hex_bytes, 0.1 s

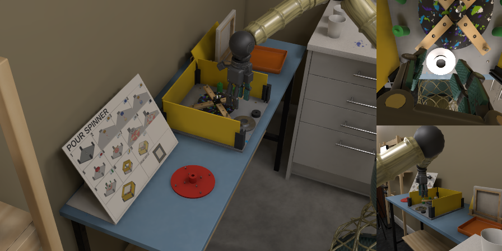R 175 1057 1412, 0 100 0, 65 0 76, 56. Base. Camera 1173, 0 64 77, 100 1 0

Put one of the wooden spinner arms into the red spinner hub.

89978B7F48007F69C3929800800800
